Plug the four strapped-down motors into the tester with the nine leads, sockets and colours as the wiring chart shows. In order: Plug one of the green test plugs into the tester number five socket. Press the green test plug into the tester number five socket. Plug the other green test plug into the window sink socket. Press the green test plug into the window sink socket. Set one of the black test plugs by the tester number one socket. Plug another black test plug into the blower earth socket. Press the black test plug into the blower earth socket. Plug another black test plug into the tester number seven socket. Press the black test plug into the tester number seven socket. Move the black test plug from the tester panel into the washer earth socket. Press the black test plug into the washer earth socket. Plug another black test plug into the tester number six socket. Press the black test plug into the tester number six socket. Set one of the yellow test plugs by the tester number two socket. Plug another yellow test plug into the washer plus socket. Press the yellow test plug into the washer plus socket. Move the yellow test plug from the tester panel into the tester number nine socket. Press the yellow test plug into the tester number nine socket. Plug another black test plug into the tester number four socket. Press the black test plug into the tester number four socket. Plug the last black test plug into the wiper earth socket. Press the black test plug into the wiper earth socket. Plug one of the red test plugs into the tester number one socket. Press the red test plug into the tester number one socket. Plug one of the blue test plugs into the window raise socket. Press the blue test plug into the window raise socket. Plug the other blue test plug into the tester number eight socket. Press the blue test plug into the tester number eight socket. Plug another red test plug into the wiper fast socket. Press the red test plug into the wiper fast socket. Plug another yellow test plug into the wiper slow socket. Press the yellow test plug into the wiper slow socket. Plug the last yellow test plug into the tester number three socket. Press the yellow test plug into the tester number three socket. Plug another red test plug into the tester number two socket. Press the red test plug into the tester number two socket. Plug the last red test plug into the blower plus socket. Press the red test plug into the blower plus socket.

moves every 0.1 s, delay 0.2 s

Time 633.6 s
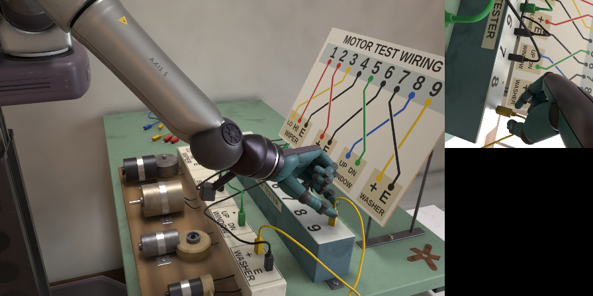C526 R544594388575559470537500593009t515530624i515565625m506544571r490540566l478540558e437496386

R469459523503496507500i500499500m500500502e487446518
R474457534504493512500l501499500e502437533
R479463546505491516500e513439542
R484474557505490518500
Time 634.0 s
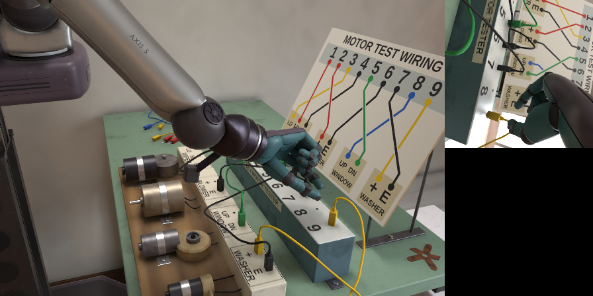C526 R535584393573563473535499594008t515530624i515564625m506543574r490540566l478540560e431481390

R486482562505490518500
R487488564505490518500
R486492565505491518500e522474543
R486494566504491518500e522479541
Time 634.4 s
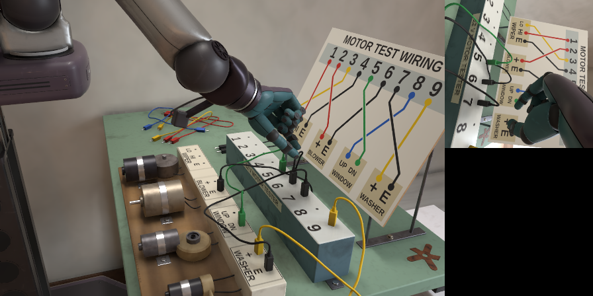C526 R529575412562577484524500597008t515530624i515564625m506544574r490540566l479539559e439465406

R486495566503491518500e521482541
R487496566502490519500e522486541
R487497566502490519500
R487499566502490519500
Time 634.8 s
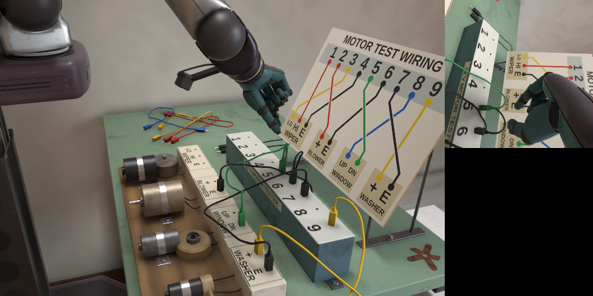C526 R524574435545589494514500599008t515530624i515564625m506544574r490540566l479539559e446458420

R487501566501491518500
R487503566501491518500e524501537
R487506565500490518500e525505535
R487511564500490518500e528511534
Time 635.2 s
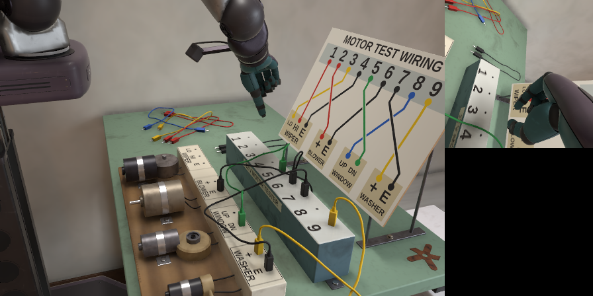C526 R519574457525597499502500600008t515530624i515564625m506544574r490540566l479539559e453457434

R488516564499490518500e532515540
R489523561498491518500e535522545
R490532556498491518500e538530550
R491542549497491518500e540541549
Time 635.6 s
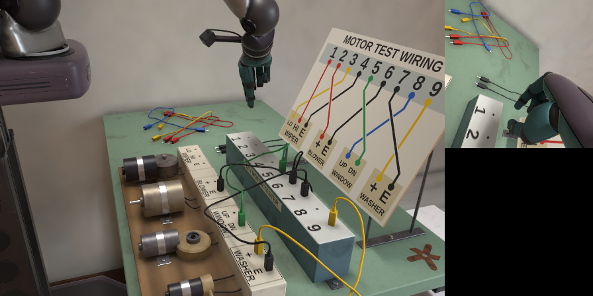C526 R515579479504600500491500600008t515530624i515564625m506544574r490540566l479539559e464461447

R492551541497490518500e540551550
R494555533497490517500e538559547
R496556525497491516500e532562546
R497551518497492514500e525561540
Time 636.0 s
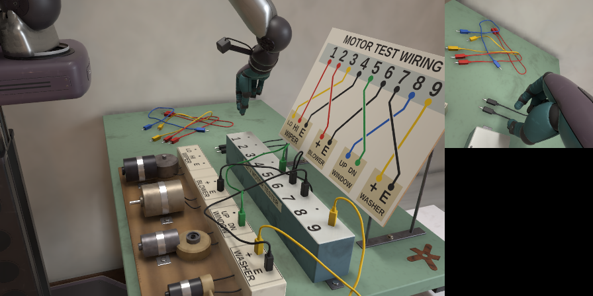C526 R511593496482598496480500598008t515530624i515564625m506544574r490540566l479539559e477477464

R498545511497494511500
R498533506497495508500
R499519502
hold
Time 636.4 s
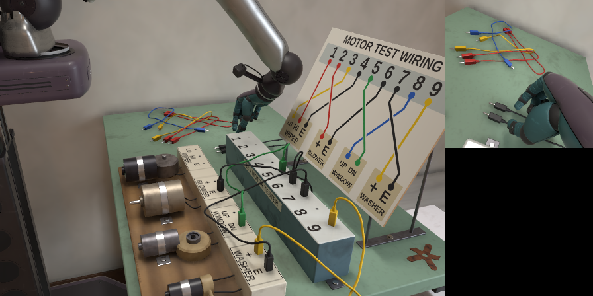C526 R510610502467594490471500596008t515530624i515564625m506544574r490540566l479539559e484496475

hold
hold
hold
hold
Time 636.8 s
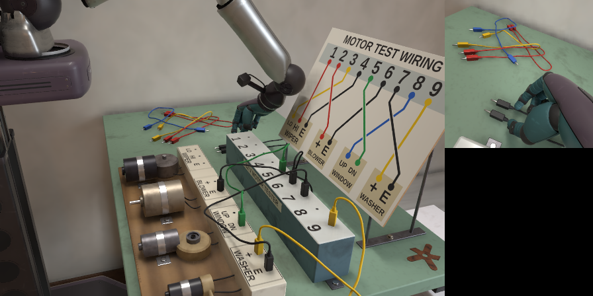C526 R510614502465593488469500595008t515530624i515564625m506544574r490540566l479539559e485498476

hold
R500500499
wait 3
R500493495499504504500
R501487492498508508500
R503482488498511510500
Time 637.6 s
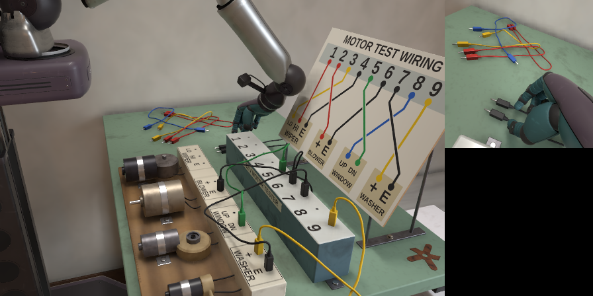C526 R510614502465593488469500595008t515530624i515564625m506544574r490540566l479539559e485499475

R503481488498512511500
R503481488498512511500
R502482489498512511500
R501488492499508508500
